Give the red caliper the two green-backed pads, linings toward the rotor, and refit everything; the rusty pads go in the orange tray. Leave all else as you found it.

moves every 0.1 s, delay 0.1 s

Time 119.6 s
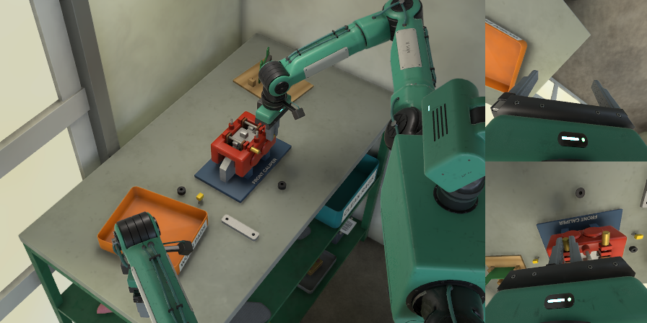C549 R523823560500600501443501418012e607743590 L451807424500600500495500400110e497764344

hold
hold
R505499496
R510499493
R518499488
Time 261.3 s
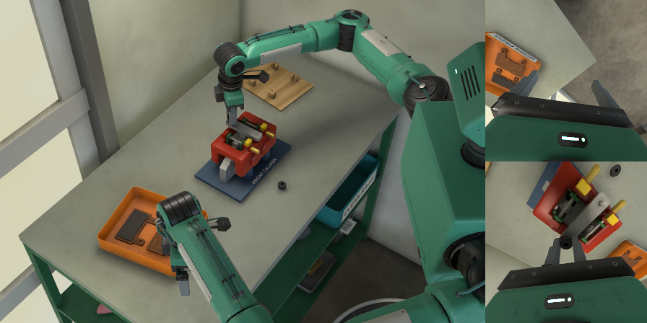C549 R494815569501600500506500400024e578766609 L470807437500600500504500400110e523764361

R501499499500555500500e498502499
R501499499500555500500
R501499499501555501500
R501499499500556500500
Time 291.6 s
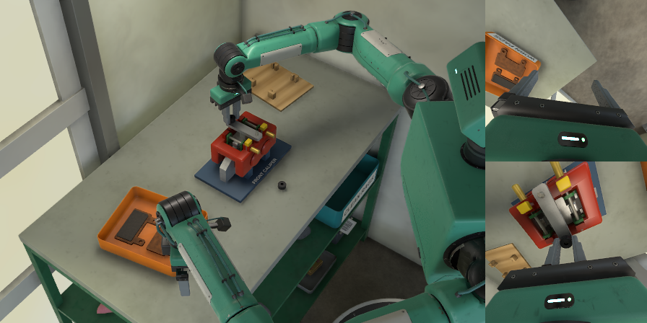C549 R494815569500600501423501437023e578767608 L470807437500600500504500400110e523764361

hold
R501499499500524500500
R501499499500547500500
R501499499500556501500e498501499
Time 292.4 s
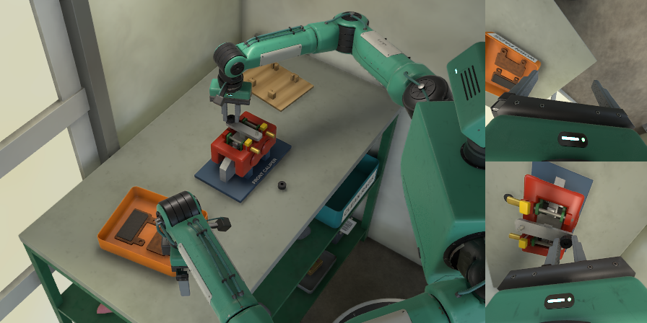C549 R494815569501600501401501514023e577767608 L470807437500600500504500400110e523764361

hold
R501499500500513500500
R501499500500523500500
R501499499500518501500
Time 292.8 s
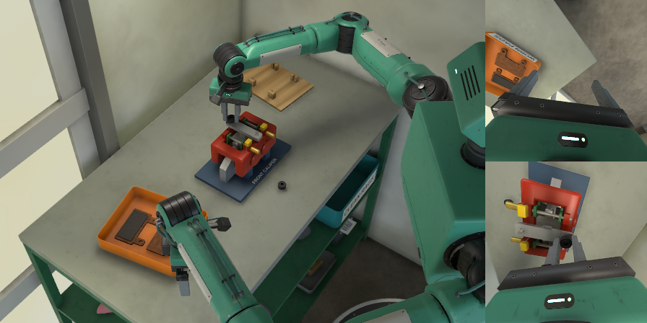C549 R494815569501600501403501525023e577767608 L470807437500600500504500400110e523764361

hold
R501499499500502500500
hold
hold
R501499499500521500500
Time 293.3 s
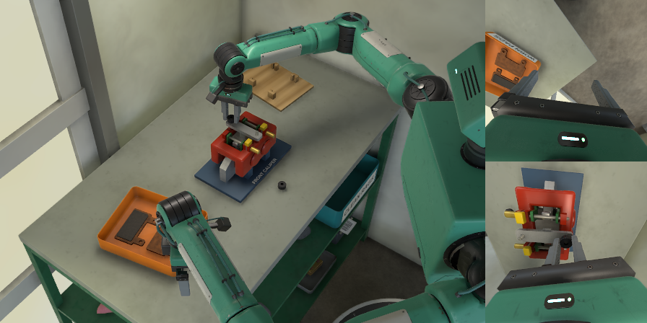C549 R494815569500600501406500535023e578768608 L470807437500600500504500400110e523764361

R501499499500537500500
R501499499500527501500
R501499499500511501500
hold
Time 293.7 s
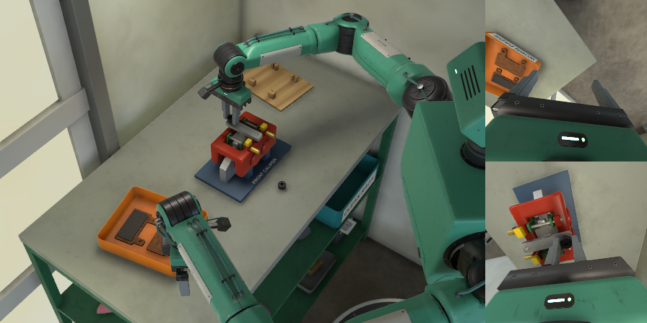C549 R494815569500600500423500564024e578768608 L470807437500600500504500400110e523764361

hold
R501499499500502500512
hold
hold
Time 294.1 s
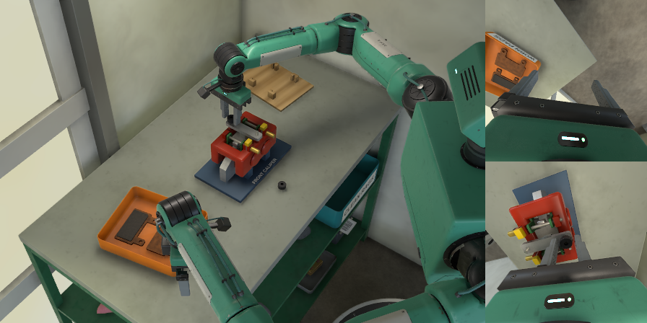C549 R494815569500600500424500565036e578768608 L470807437500600500504500400110e523764361

hold
hold
hold
R502487499
R502478499500497500500e497494500
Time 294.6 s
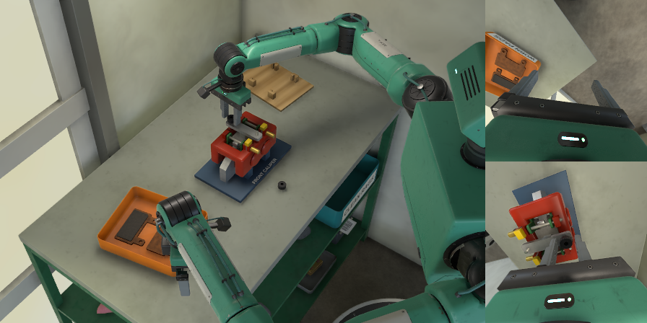C549 R494814569500600500425500566036e578768608 L470807437500600500504500400110e523764361

R501483499500482500500e495494499
R501493499501467500500
R501498499501460500500
R501499499500458500500
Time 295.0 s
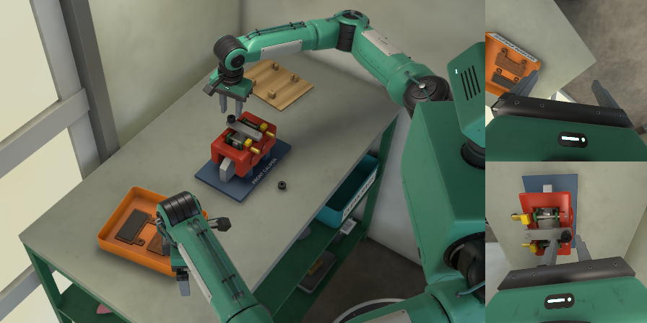C549 R494809569500600501404500530036e577766608 L470807437500600500504500400110e523764361

R501499500500458500500
R502499499500460500500
R508497493500468500500
R516496487500476500500
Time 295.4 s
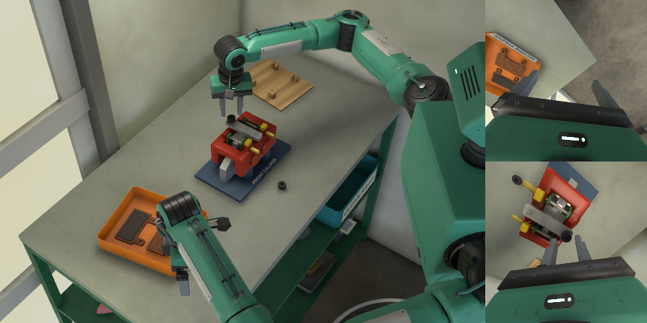C549 R495809569500600500403500478036e577766608 L470807437500600500504500400110e523764361

R527494478500480500500
R536493470500481500500
R540494467500481500500
R540499466500481500500
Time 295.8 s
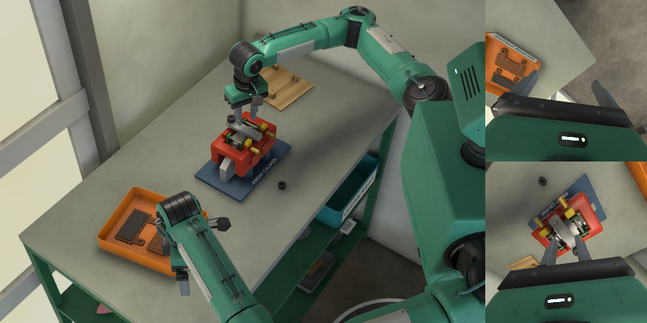C549 R509807557500600501416500445036e583764611 L470807437500600500504500400110e523764361

R536508470500481499500
R531519474500481499500
R524531480500482500500e504503501
R519540485500483500500e502504500
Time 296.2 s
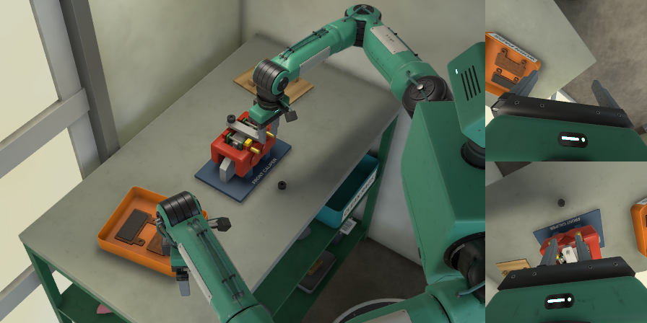C549 R521813546500600501433501426036e586764612 L470807437500600500504500400110e523764361

R516545487500489500500e499509498
R515546488e499515497
R514545488e498516497
R513541489
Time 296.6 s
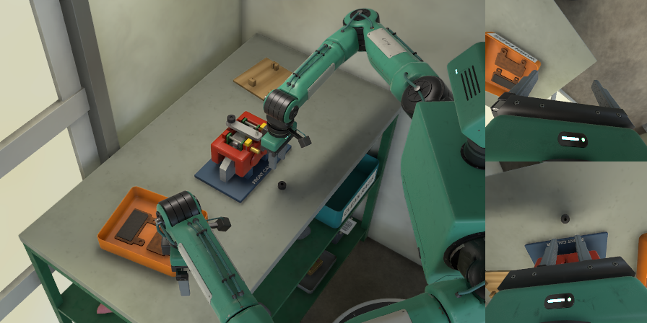C549 R529836541500600501443501418036e587769611 L470807437500600500504500400110e523764361

R510530492500500500500
R507519495
R504508497
hold
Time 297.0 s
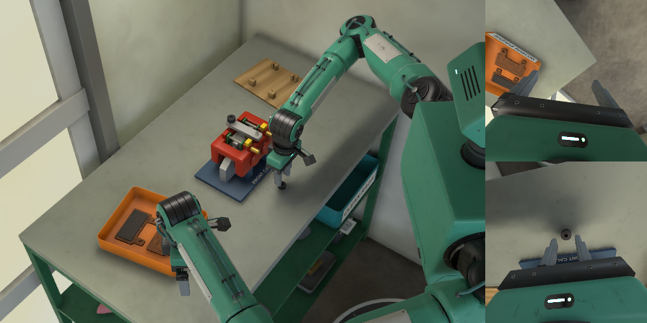C549 R531846538500600501443501418036e586772610 L470807437500600500504500400110e523764361

hold
R501499499
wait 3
R501504499
R501510499
R501515499
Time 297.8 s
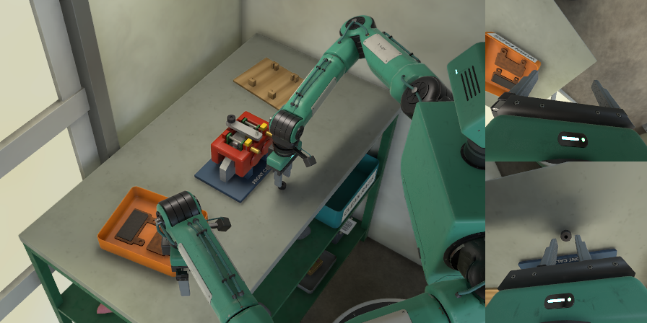C549 R531846538500600501443501418036e586773610 L470807437500600500504500400110e523764361

R500516499
R500512500
R501508500
hold
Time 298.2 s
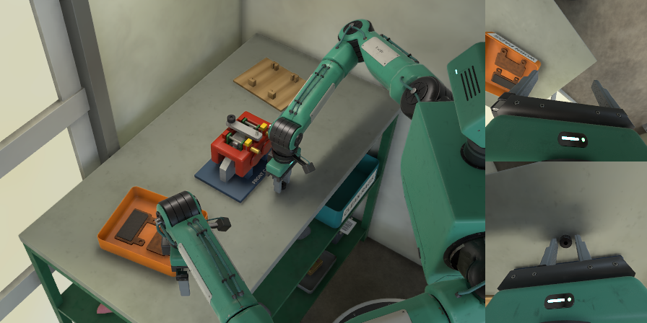C549 R531853538500600501443501418036e586776609 L470807437500600500504500400110e523764361

R501500499
R501499499500500500464
hold
hold
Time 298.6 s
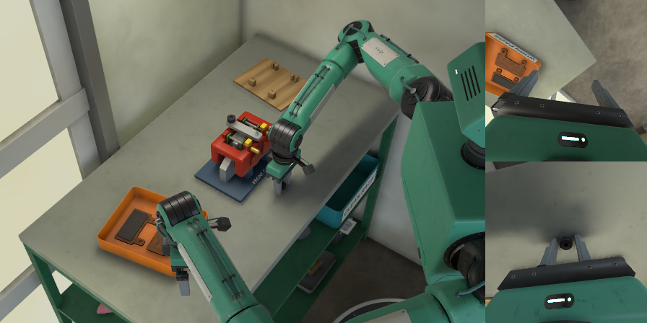C549 R531854538500600500443501418034e585776609 L470807437500600500504500400110e523764361

hold
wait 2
R501490499
R501479499
R500466500
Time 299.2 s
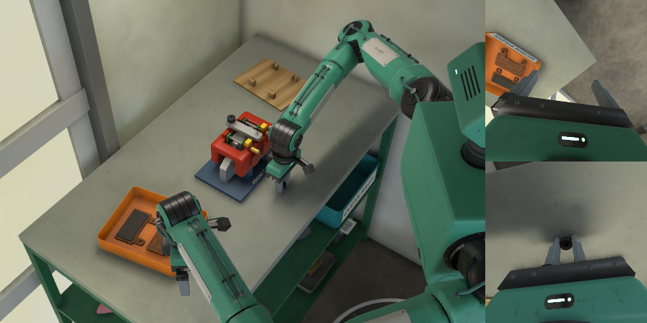C549 R531852538500600500443501418023e586774610 L470807437500600500504500400110e523764361

R498455501
R496450504
R494450507
R492450507
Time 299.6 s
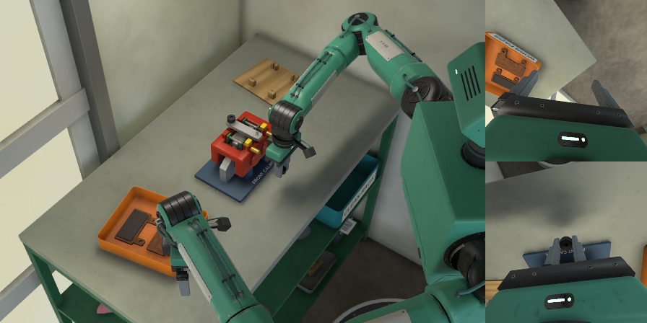C549 R530833540500600501443501418023e588767612 L470807437500600500504500400110e523764361

R491451508
R487458512
R482468517
R475481524
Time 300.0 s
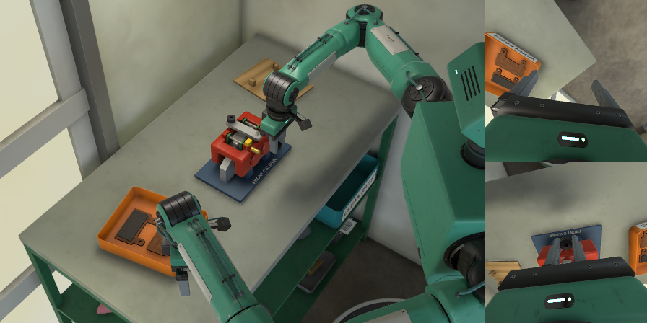C549 R524813545500600500443501418023e587763612 L470807437500600500504500400110e523764361

R471491528e495497499
R477498522
R486500513
R495501505
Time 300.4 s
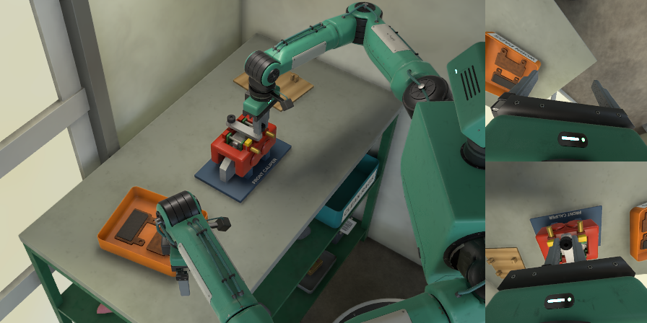C549 R514810555501600500443501418023e586762612 L470807437500600500504500400110e523764361

hold
hold
hold
hold
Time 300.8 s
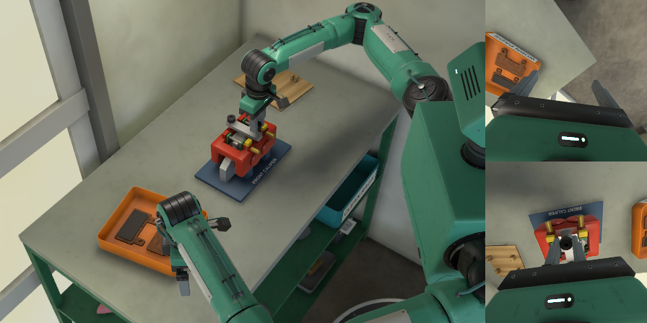C549 R513811556500600501443501418023e586762612 L470807437500600500504500400110e523764361

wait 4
R502503498
R502506497
R501505498
R500502499
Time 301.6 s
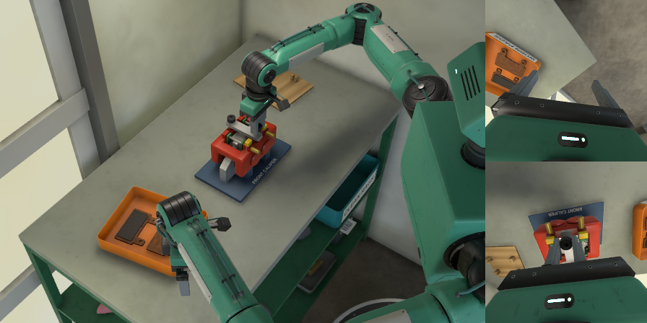C549 R513813556501600501443501418023e586763612 L470807437500600500504500400110e523764361

R500501500
R500501500
R500501500
hold
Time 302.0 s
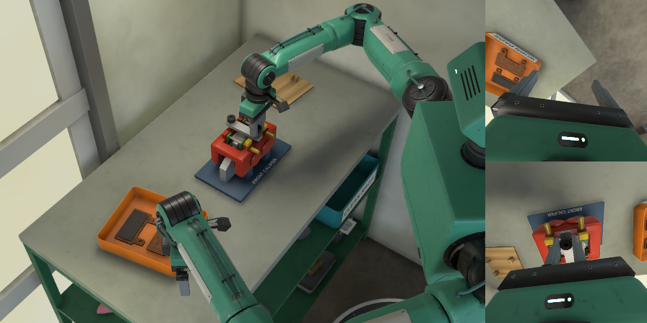C549 R513814556500600500443501418023e586763612 L470807437500600500504500400110e523764361

R502500499
R503500498501500501500
R503500498
R502501498
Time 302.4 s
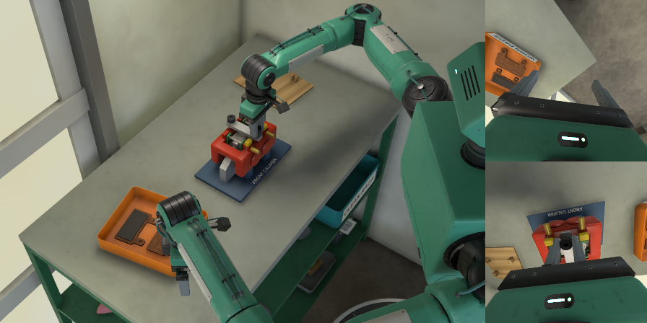C549 R513814556500600501443501418023e586763612 L470807437500600500504500400110e523764361

R502503498
R501503499
hold
hold
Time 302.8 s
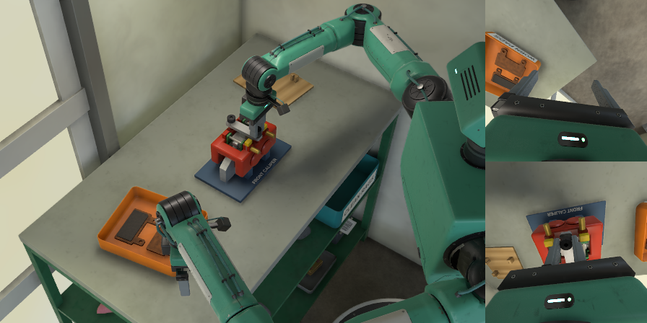C549 R513816556500600501443501418023e586763612 L470807437500600500504500400110e523764361

R502500498500522500500
R502500498499545500500
R502500498499553500500
R501500498499553500500
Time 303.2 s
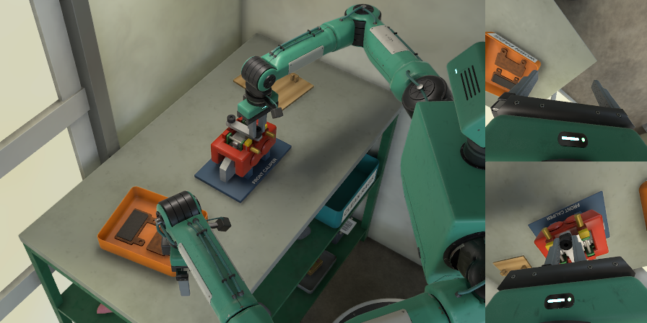C549 R513816556500600501414501449023e586764612 L470807437500600500504500400110e523764361

R501500498499553501500
R501500498499553501500
R501500498499553501500e499499500
R501500498499550501500
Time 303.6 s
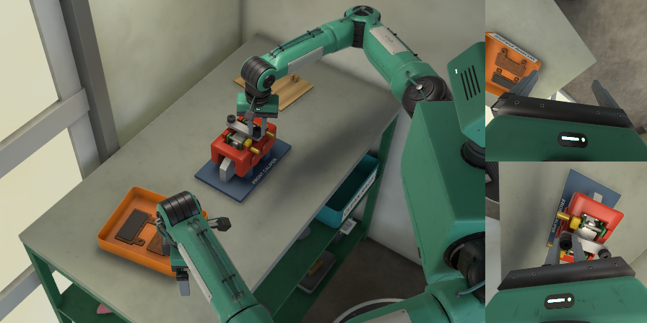C549 R513816556501600501403500525023e586764612 L470807437500600500504500400110e523764361

R501499498500532501500
hold
hold
R501499498500500501500
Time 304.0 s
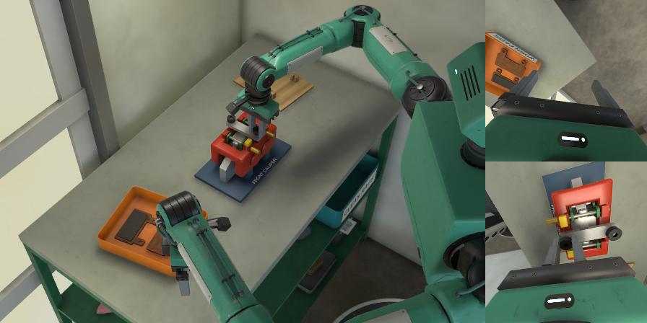C549 R513816556501600501420500560023e586764612 L470807437500600500504500400110e523764361

R501500498500500501510
hold
R501499499
hold
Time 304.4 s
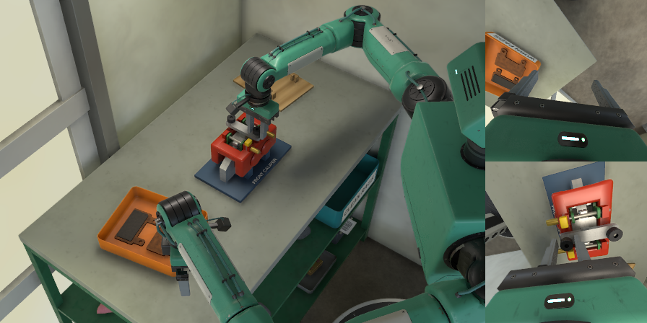C549 R513816556501600501420500560033e586764612 L470807437500600500504500400110e523764361

R501498500500496501500
R501499499500477500500
R501499499500456500500
R501499499500447500500
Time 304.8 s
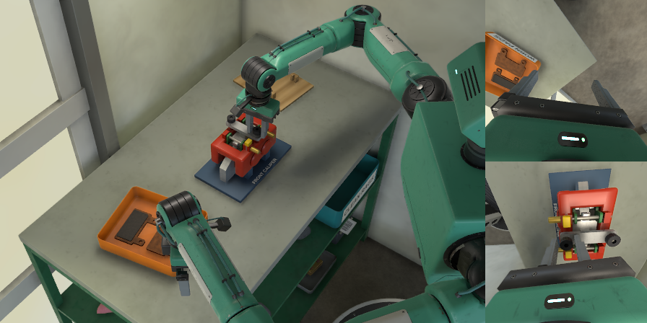C549 R513816556500600501408500538033e586764612 L470807437500600500504500400110e523764361

R502498499501445500500
R501498499501445500500
R501498499501445500500
R501499499500445499500e498498500
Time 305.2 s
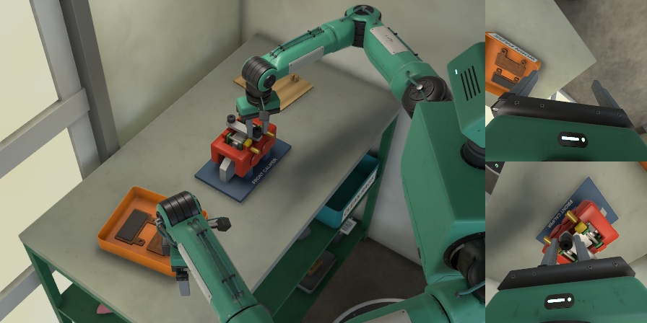C549 R513816556500600501414500449033e586764612 L470807437500600500504500400110e523764361

R501499499500445499500
R501498499501445500500
R501499499501444500500
R501499499500445500500
